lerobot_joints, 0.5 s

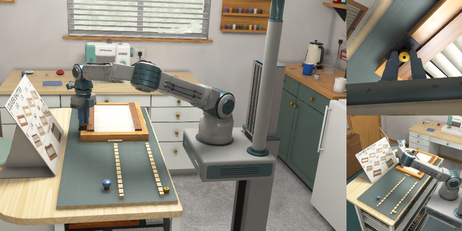R joints -28 66 -78 89 66 80 167, 611 -135 73, 0 0 -100, -68 -73 0, 19. Torso joints 548. Base. Camera 594 1550 708, -20 -92 -33, -98 20 6
{"j1.pos": -28.2, "j2.pos": 66.4, "j3.pos": -78.3, "j4.pos": 88.7, "j5.pos": 65.9, "j6.pos": 79.9, "j7.pos": 166.8, "grip.pos": 17, "t1.pos": 547.7, "forward.pos": 0.0, "left.pos": 0.0, "turn_left.pos": 0.0}

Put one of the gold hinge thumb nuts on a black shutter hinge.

{"j1.pos": -28.2, "j2.pos": 65.9, "j3.pos": -77.9, "j4.pos": 88.8, "j5.pos": 65.4, "j6.pos": 79.4, "j7.pos": 157.8, "grip.pos": 31, "t1.pos": 547.2, "forward.pos": 0.0, "left.pos": 0.0, "turn_left.pos": 0.0}
